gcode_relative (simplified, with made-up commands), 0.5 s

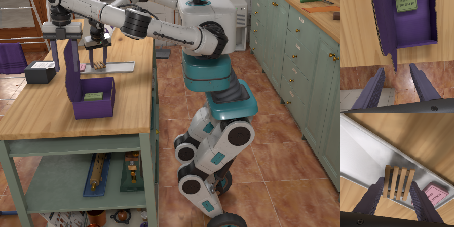R 553 -317 36, 14 -31 -94, 92 38 1, 57. L 583 216 238, 7 0 -100, -100 -3 -7, 56. Base. Camera 254 1517 762, -3 -87 -50, -100 6 -4

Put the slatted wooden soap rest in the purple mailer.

T1 G91 G1 X-5.5 Y61.0 Z79.7 A0.0 B-0.1 C9.9 S51.1
